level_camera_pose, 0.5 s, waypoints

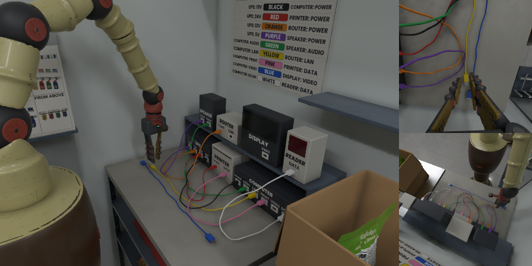R -192 591 1123, -5 100 4, -75 0 -66, 21. Base. Camera 660, 0 40 92, 100 0 0
R452648531495600504425500434021 B500500500

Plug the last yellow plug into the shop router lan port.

R452660531495600505425499434021
